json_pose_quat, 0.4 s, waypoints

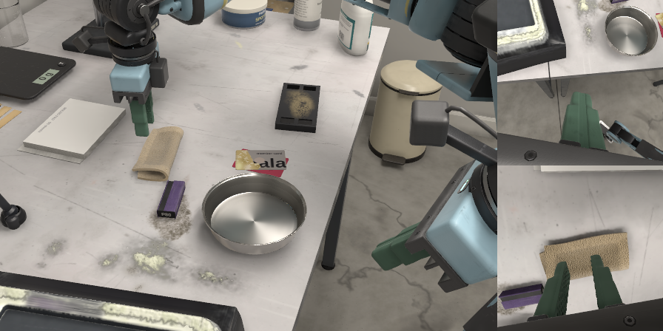R 478 -516 73, -1 -3 -100, -52 -85 3, 26. L 389 -24 207, 26 -51 -82, -89 -45 0, 0. Camera 647 211 567, -35 -70 -63, -90 44 1
{"right": {"position": [0.478, -0.516, 0.073], "rotation": [0.014, 0.963, -0.270, -0.004], "gripper": 0.026}, "left": {"position": [0.389, -0.024, 0.207], "rotation": [0.156, 0.814, -0.500, 0.253], "gripper": 0.000}}

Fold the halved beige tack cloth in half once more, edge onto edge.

{"right": {"position": [0.498, -0.465, 0.025], "rotation": [0.077, 0.960, -0.268, -0.021]}, "left": {"position": [0.389, -0.023, 0.207]}}
